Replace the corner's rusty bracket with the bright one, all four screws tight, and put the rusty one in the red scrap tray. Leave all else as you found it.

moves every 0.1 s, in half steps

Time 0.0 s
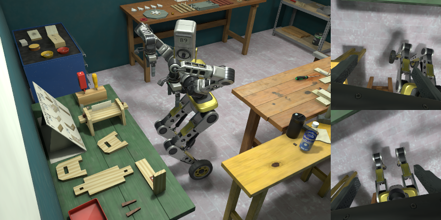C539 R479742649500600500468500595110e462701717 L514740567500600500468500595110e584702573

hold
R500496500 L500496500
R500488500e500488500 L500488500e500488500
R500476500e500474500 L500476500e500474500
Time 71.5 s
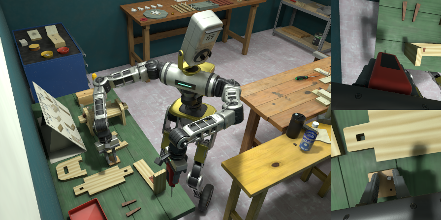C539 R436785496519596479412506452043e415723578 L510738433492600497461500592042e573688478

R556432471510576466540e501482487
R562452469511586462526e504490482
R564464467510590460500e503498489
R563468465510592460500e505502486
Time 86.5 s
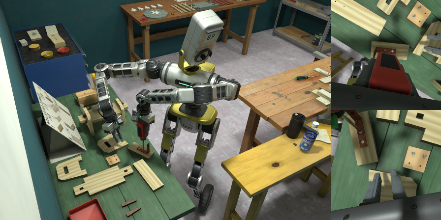C539 R442775523526595484448500415020e411716601 L474755517494600493423500564042e541679496

L499542498
hold
L499540498
L501538498
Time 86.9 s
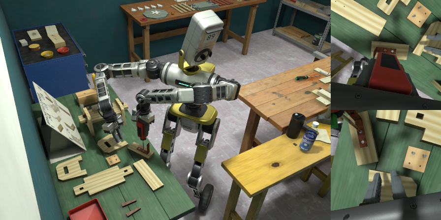C539 R442775523527595484448500415020e411717601 L474755517494600493423500564042e541679496

L501534498
L501532498
L499530498
L500530500
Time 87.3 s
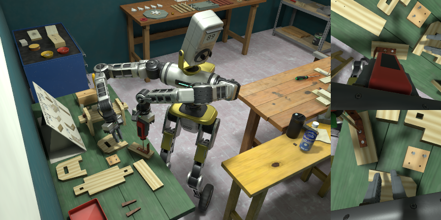C539 R442775523527595484448500415020e411717602 L474754517494600493423500563042e541679496

hold
hold
L501532498
hold
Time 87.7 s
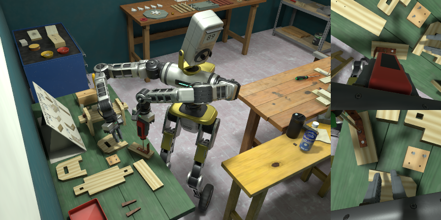C539 R442775523527595484448500415020e411716602 L474754517494600493423500563042e541678496

hold
hold
L499530498
L498526499
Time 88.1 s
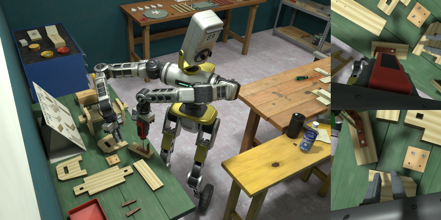C539 R442775523527595484448500415020e411716602 L474754517494600493423500563042e542678496

L498524499
L499524498
L500522500
L500520500
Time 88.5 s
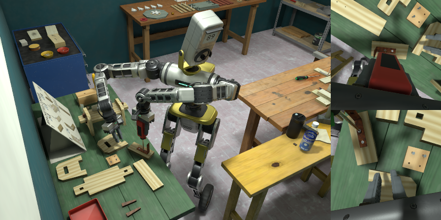C539 R442775523527595484448500415020e411717602 L474753517494600493422500563042e541678496

L499518498
L499518498
L499516498e497500503
L499514498
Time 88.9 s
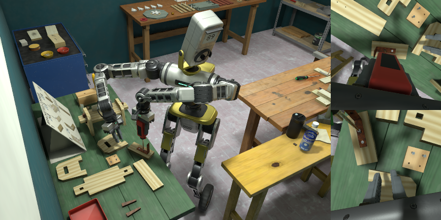C539 R442775523527595484448500415020e411717602 L474753517494600493422500563042e542678496

hold
L499514496
L499514496
L499512498
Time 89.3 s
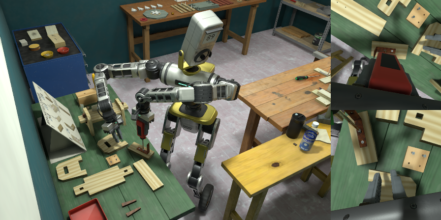C539 R442775523527595484448500415020e411717602 L474753517494600494422499563042e542677497

hold
hold
hold
hold
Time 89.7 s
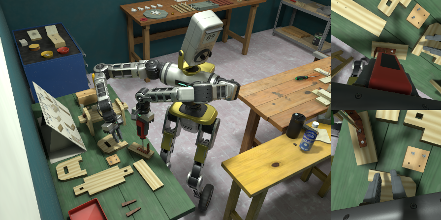C539 R442775523527595484448500415020e411717602 L474753517494600493422500563042e542677497

hold
hold
hold
hold
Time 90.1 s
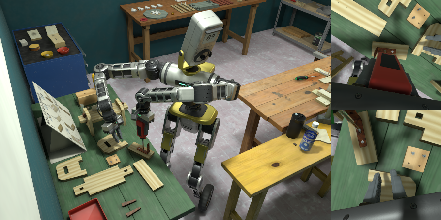C539 R442775523527595484448500415020e411717602 L474753517495600493422501563042e542677497

hold
hold
hold
hold
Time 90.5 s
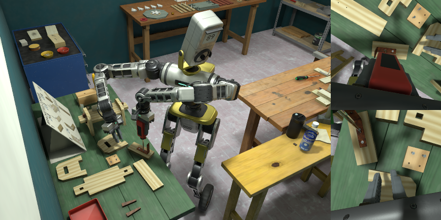C539 R442775523527595484448500415020e411717602 L474753517494600493422500563042e542677497

hold
L498508501
L500504500
L498502501
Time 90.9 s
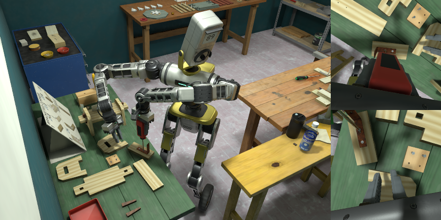C539 R442775523527595484448500415020e411717602 L474753517495600493422500563042e541677497

L498498499
hold
L497496497
L497496495
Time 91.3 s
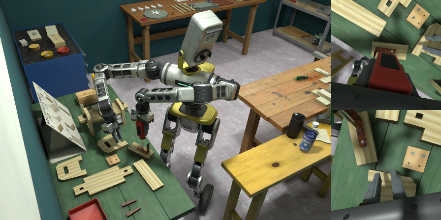C539 R442775523527595484448500415020e411717602 L473752516495600494422500563042e542677497

L496494493
L495490495
L492484502
L481488522
